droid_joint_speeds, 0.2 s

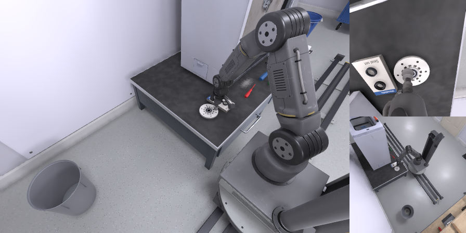R joints 20 34 -1 122 1 24 -21, 428 -137 384, 0 0 -100, 0 100 0, 40. Torso joints 42. Base. Camera 116 458 1101, 47 -43 -77, -69 -72 -2

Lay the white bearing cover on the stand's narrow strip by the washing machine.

[-0.04, 0.35, 0.01, -0.06, 0.01, -0.30, 0.03, 1.00, 0.000, 0.000, 0.000, 0.00]
